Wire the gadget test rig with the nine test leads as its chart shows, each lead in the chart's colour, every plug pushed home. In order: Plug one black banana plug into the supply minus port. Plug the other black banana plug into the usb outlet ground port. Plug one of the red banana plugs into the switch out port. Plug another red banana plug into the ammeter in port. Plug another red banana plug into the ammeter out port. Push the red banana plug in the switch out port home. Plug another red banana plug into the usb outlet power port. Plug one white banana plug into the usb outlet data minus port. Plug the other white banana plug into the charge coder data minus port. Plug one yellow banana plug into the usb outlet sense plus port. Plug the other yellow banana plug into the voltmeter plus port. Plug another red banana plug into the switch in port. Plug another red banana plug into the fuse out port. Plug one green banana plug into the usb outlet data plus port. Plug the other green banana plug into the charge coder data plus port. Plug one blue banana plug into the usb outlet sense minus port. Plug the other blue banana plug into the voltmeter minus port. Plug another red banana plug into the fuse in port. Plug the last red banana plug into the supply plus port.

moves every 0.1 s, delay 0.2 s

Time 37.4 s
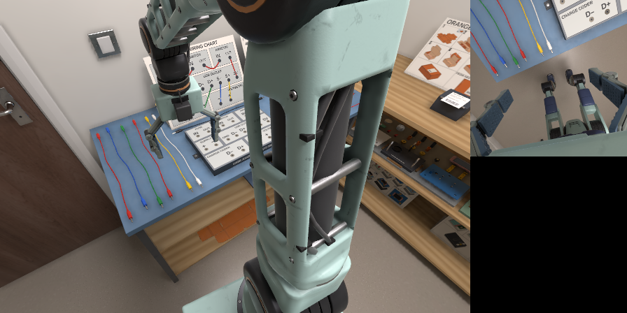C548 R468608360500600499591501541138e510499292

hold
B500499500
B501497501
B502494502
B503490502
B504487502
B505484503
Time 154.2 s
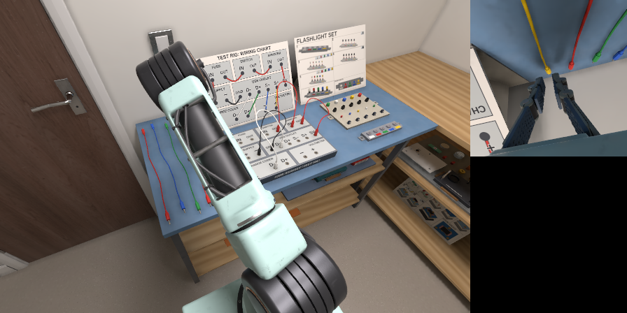C548 R452657452467561572409500458018e475548341

R496511508
R498506503
R500502502
R500502500
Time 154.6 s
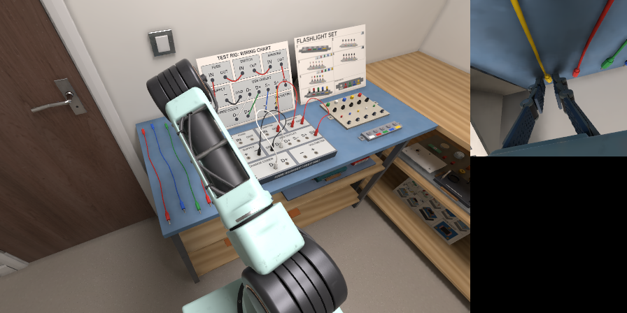C548 R450663457467561572409500458018e475557346

hold
hold
R500502500500499500491
R500502500500499500491
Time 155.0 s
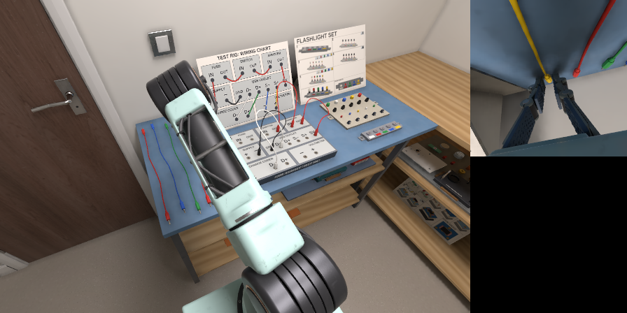C548 R449663458467560573409500459018e475558346

R500502500500500500492
R500501500500500500494
R500501500499500500494
R500501500499500500494
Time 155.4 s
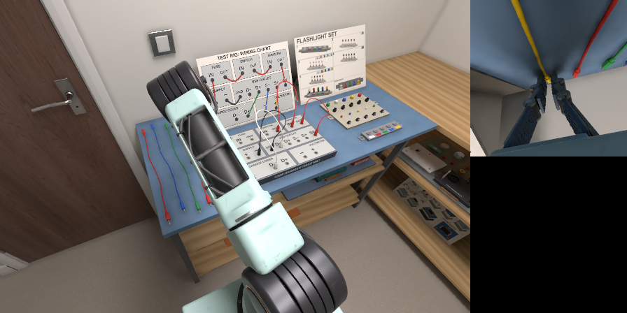C548 R449663458466560573409500458011e475558346

hold
hold
R500496499
R501490498499501501500
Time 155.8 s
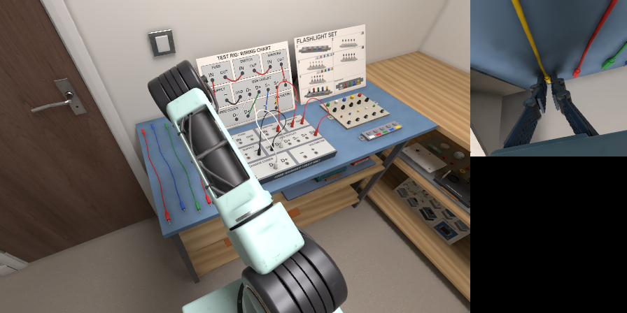C548 R449663458466560572409500458010e475558346

R504480493498504504500e509478495
R509473485495507508500
R516469472491513514500
R522469462488518520500
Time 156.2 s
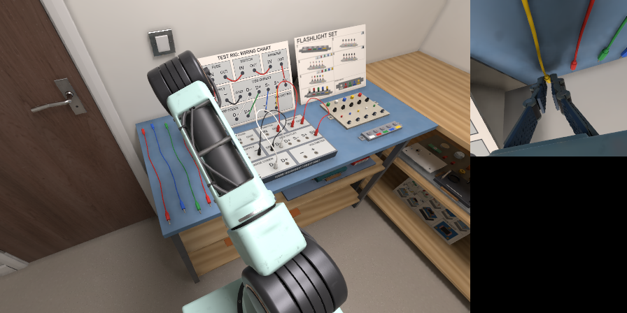C548 R451657455467560572408495462010e477553345

R527469457486521523500
R532470458484523525500
R539471466484524525500
R546470475485524525500
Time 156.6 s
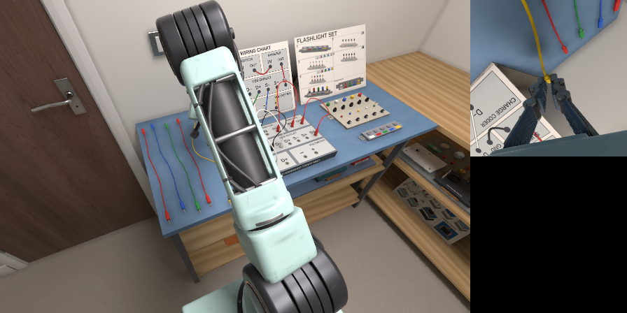C548 R462644439468563571408462493010e487532337

R546473485486521522500
R545476492487519520500
R542479496489518518500
R538481497491517515500
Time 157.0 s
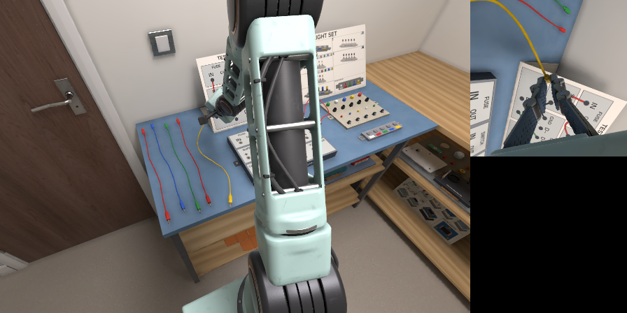C548 R481631429470567567430436533010e510516329

R532484497492514513500
R531485497492514513500
R533484497492514513500
R534483497492515513500
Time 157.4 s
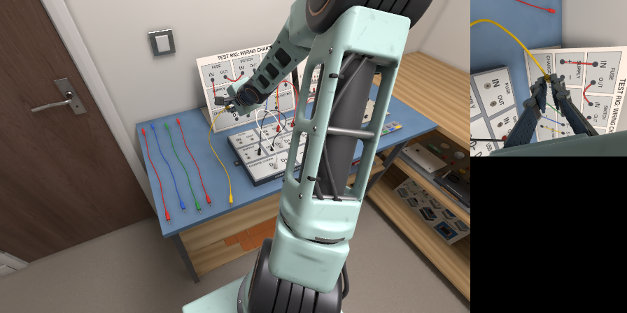C548 R497623428471570565457429556010e532512322

R536482498493516513500e550509480
R537482497492517515500e540508479
R544480495490521518500e540510475
R554480494488525521500e538511473
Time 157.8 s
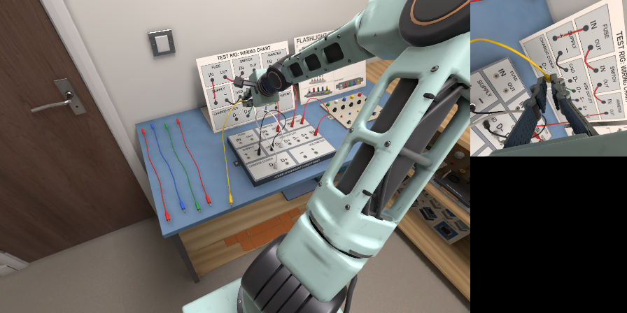C548 R510617426472572564483431570010e556516315

R559484494487527522500e531511476
R559491494487528522500e524510481
R558501494487528521500e519510486
R557510494488527519500e516511492
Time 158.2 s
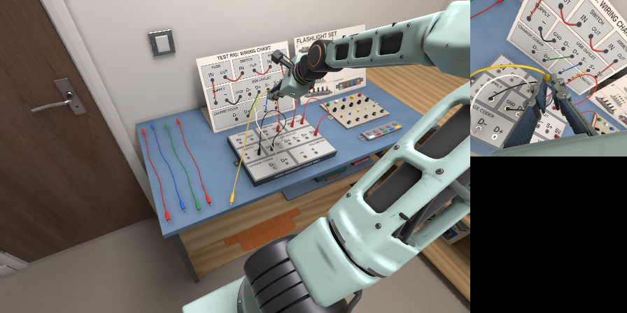C548 R536608423473575560536450579010e572519303

R556521495489525517500
R553530495490523515500
R544538495492520512500
R534544496493517510500
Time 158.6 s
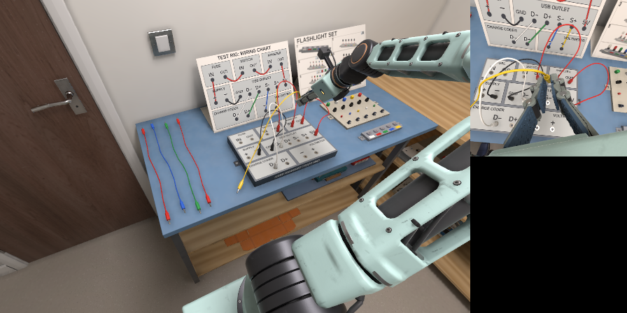C548 R561614421474578557575479563010e580525299

R521545498495514508500
R511542499496510506500
R504537499498506503500
R501531500
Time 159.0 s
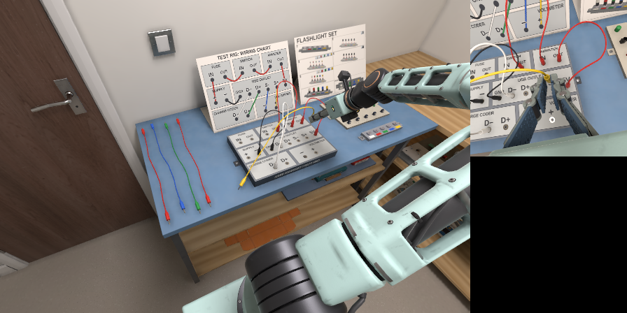C548 R574633419475580555590498544010e587534302

R500522499
R500513499
R499505500
hold
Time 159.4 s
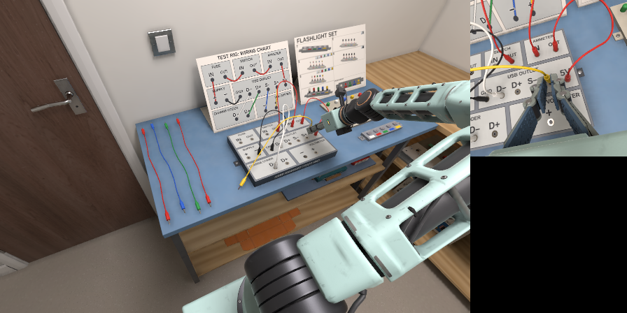C548 R574645419475580555591500541010e590540306

hold
hold
hold
hold
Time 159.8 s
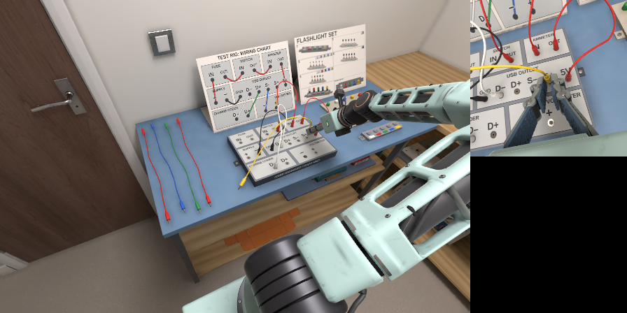C548 R574646419476580555591499541010e590541307

R501499500
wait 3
R499501500499500500500
R499503500
R499505500499500501500
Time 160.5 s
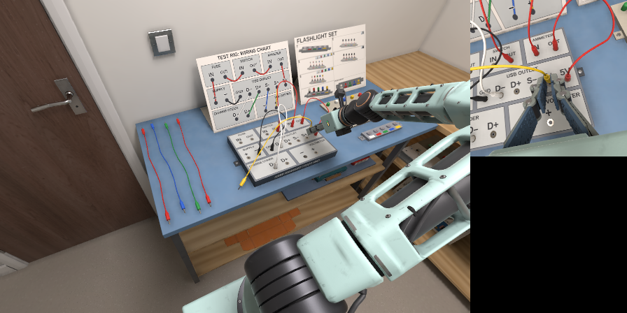C548 R574645419476580555591499541010e590541307

R500507499
R500509499
R500511499499500499500
R500512500
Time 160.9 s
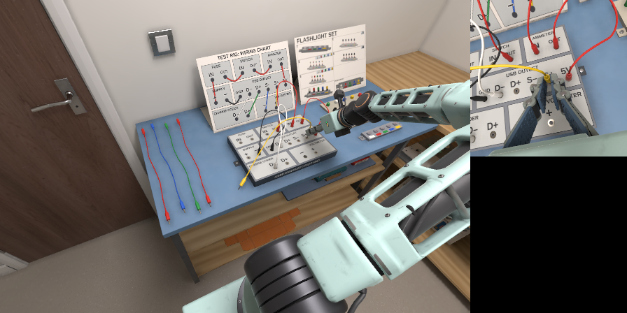C548 R574647419475580554591501541010e590542308

R500514499498500499500
R500513499
R501515498
hold
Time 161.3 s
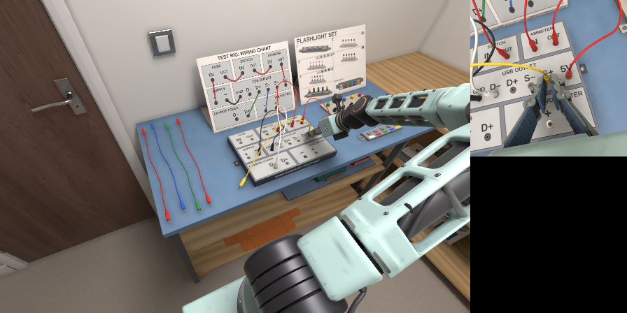C548 R574651420476581554591500541010e591544310

hold
R500510498497500500500
hold
hold
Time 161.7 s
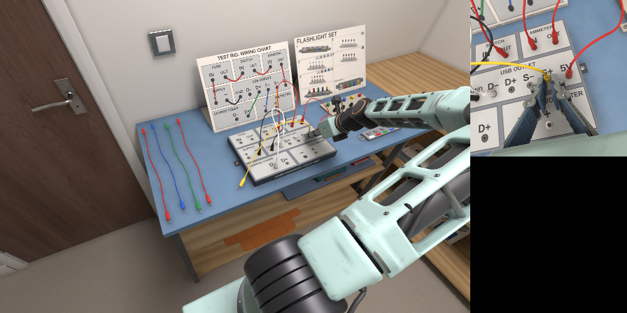C548 R574652420476580554591500541010e591545310

hold
hold
hold
R500506498
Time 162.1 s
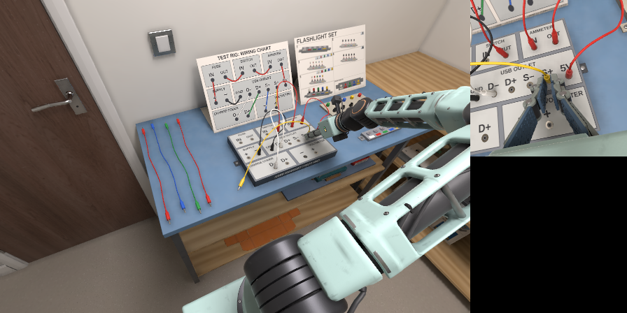C548 R574652420475580554591500541010e591545310

R500502498
R500500498
R500499498498500500510
hold
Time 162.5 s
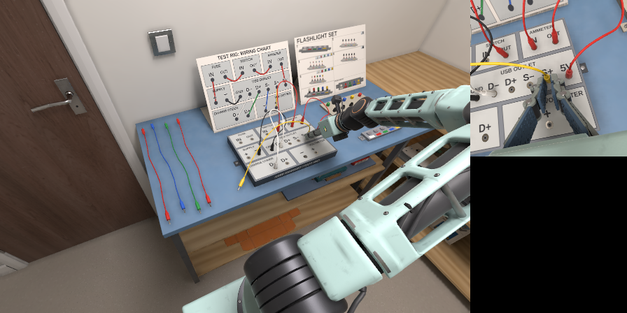C548 R574652419475581554591500541010e591544310

hold
hold
R501499500
R501495498
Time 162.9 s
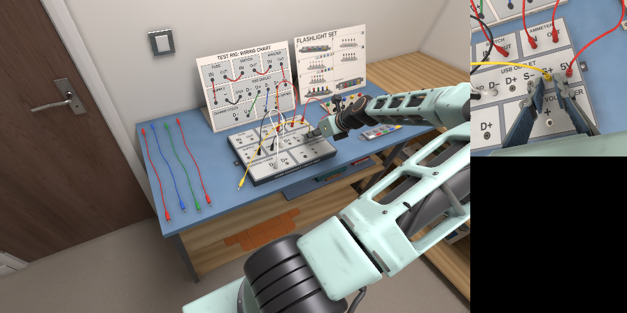C548 R574652419475582552591501541021e590544310

R502488496
R503474494
R503460493
R503448493499500500500
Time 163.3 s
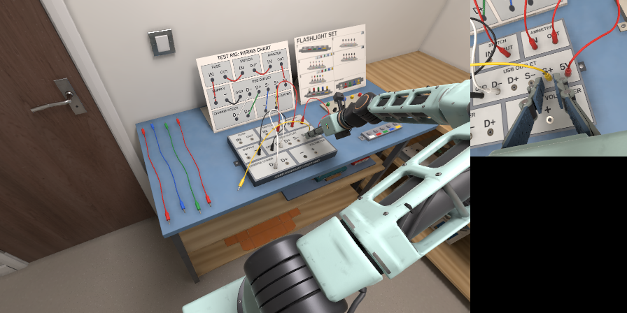C548 R575649418475582552591501541021e590542309

R501441495498501500500
R498438496495502501500e481472488
R493440496492503503497e479475495
R483453492487505505500e474478505
